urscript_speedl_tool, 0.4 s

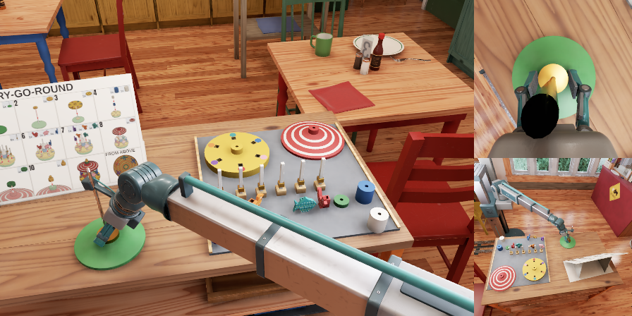R -318 758 660, -52 84 17, 31 0 95, 52. Base. Camera 1649, -1 63 78, 100 1 0

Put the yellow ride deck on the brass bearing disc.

speedl(in_tool([0.004, 0.000, -0.016, 0.00, 0.00, 0.00]), a=5)
rq_move(85)
set_base([0.000, 0.000, 0.000])
